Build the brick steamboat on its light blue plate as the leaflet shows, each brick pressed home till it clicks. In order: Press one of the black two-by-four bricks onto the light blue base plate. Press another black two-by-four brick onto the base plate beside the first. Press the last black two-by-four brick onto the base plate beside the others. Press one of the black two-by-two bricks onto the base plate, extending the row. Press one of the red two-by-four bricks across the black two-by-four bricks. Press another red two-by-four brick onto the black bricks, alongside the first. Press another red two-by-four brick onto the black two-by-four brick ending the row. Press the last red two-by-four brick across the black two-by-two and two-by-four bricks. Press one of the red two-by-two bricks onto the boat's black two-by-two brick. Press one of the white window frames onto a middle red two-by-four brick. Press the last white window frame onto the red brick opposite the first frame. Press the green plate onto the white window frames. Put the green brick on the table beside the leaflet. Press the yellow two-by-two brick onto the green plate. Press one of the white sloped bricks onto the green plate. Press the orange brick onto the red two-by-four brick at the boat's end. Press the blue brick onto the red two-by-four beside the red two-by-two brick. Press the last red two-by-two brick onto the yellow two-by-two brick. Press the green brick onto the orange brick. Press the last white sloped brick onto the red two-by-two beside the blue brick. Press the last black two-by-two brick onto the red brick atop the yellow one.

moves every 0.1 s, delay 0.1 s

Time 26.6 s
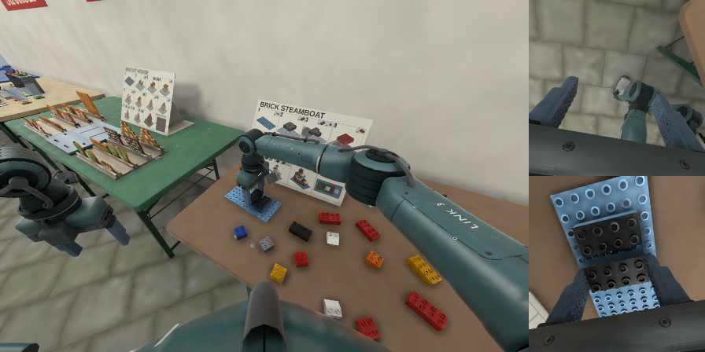C540 R490613357500600500441499420063e548548310 L408593302500600500597500526085e364537240 E500540

R504503497
R502503499
R501504500
R500505500
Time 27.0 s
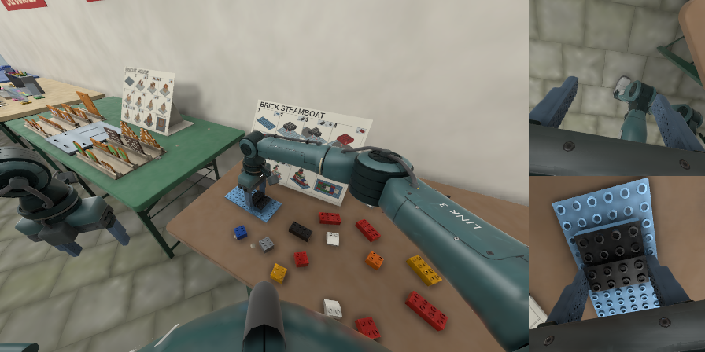C540 R491614356500600500441500420063e550549311 L408593302500600500597500526085e364537240 E500540

R500509500
R500514500
R500515500
hold
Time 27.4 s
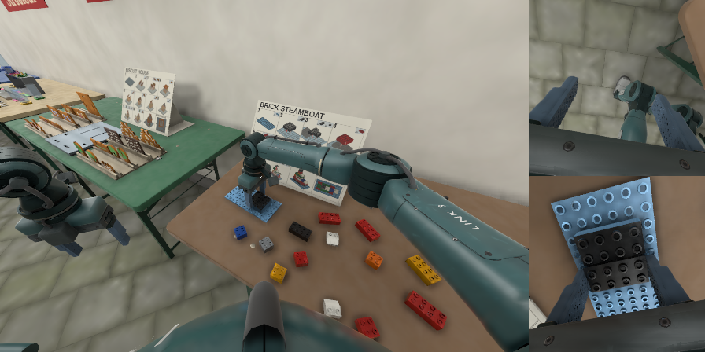C540 R491615357500600500441500419063e549550311 L408593302500600501597500526085e363538241 E500540

hold
hold
R500507500
R500499499
R500498499
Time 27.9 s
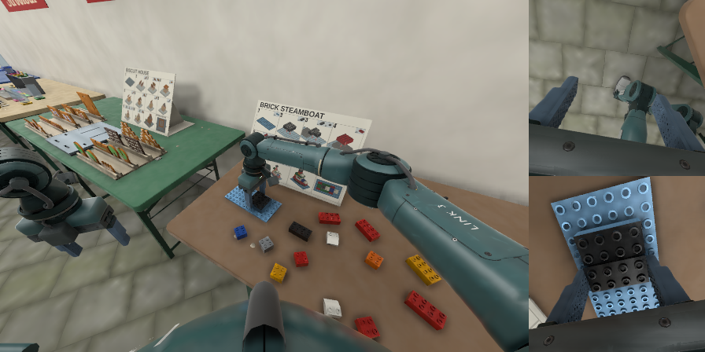C540 R491615357500600500441500419063e549550311 L408593302500600500597500526085e363538241 E500540

R500497500
hold
hold
R499501500
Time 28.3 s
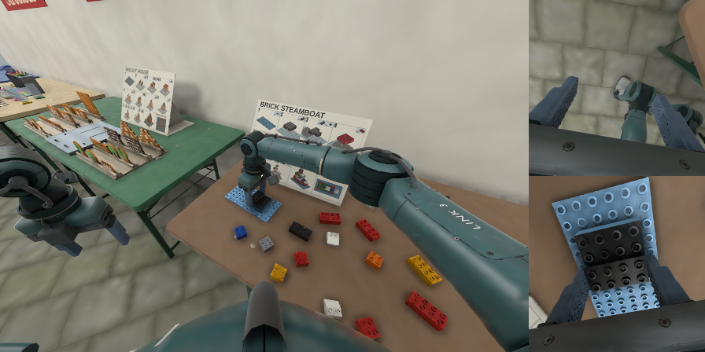C540 R491614356500600500441500420063e550549311 L408592302500600500597500526085e364537240 E500540

R499502499501500500500e500498500
Re501497500
R500503500
R500509500
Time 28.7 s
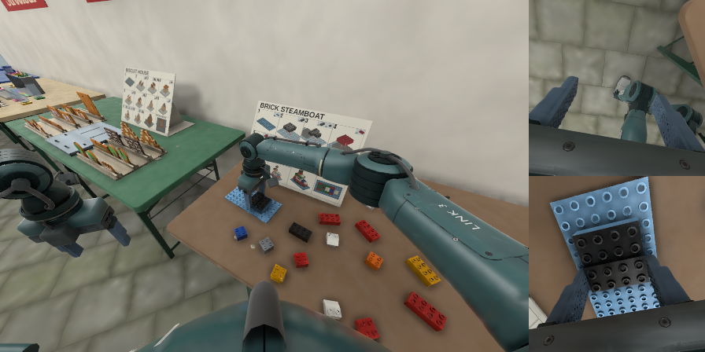C540 R491616356500600501441501420063e550549311 L408594302500600500597500526085e363538240 E500540

R500512500
R500513500
hold
hold
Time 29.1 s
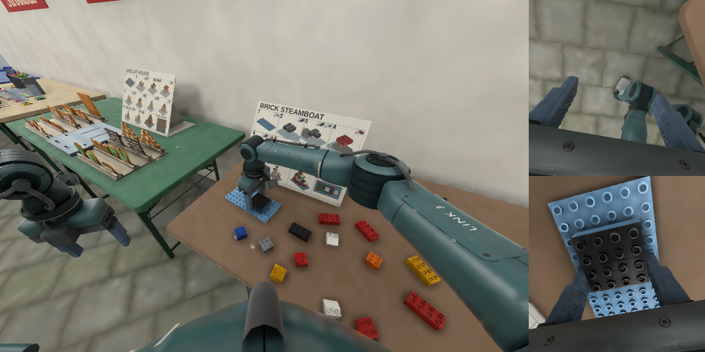C540 R491617357500600501441501420063e549550311 L408594302500600501597500526085e363538241 E500540

R500512500
R500514500
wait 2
R500515500
hold
R500509500
R500503500500500500510
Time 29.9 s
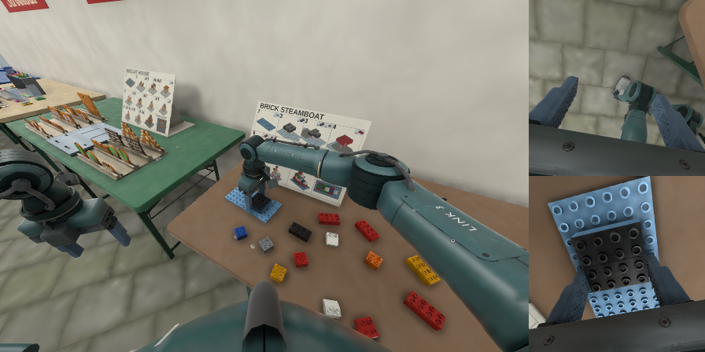C540 R491617357500600501441501420063e549551311 L408593302500600501597500526085e363538241 E500540

R500502500
hold
hold
hold
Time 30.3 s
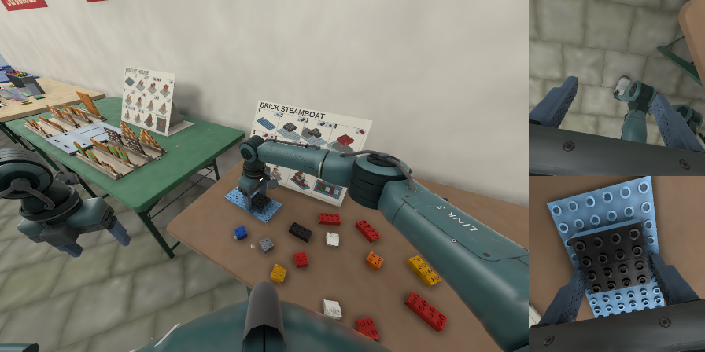C540 R491617356500600501441501420073e550551310 L408593302500600500597500526085e364538240 E500540

hold
R501485500 L512499502
R506470499500500500480 L526498506500501500500
R523464495e530478504 L543501510500505500500
